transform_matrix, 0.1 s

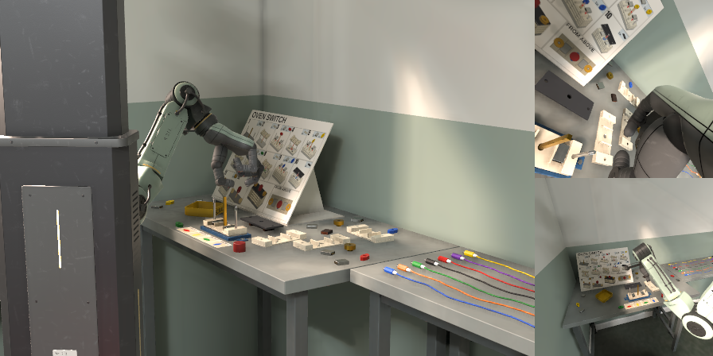R 396 -272 132, -29 -14 -94, 35 -94 3, 13, tips 22 33 128, 23 78 130, 8 52 88, -13 48 78. Base. Camera -1642 -491 545, 98 7 -19, 7 -100 0
matrix: 0.889 0.350 -0.294 0.396 0.320 -0.936 -0.145 -0.272 -0.326 0.034 -0.945 0.132; gripper: 0.013; thumb: 0.022 0.033 0.128; index: 0.023 0.078 0.130; middle: 0.008 0.052 0.088; ring: -0.013 0.048 0.078
base: 0.000 0.000 0.000

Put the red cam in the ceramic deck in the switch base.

matrix: 0.935 0.231 -0.268 0.350 0.212 -0.972 -0.099 -0.315 -0.284 0.035 -0.958 0.133; thumb: 0.022 0.033 0.129; index: 0.023 0.079 0.131; middle: 0.008 0.052 0.089; ring: -0.013 0.049 0.080
